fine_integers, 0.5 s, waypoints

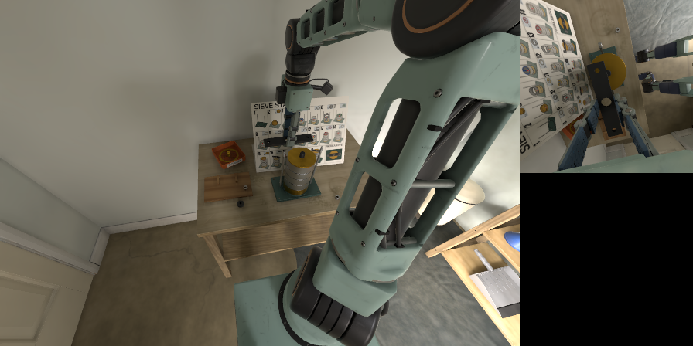R 482 -61 275, 0 0 -100, -100 -1 0, 33. Base. Head -10 50. Camera -4 122 692, 63 -11 -77, -17 -98 0
48177,-6105,27459,-22267,22114,-6,3320,0,0,0,-1741,8719

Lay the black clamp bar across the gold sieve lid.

46381,-11473,25287,-22345,22134,37,2348,-13,-1,2,-1746,8718
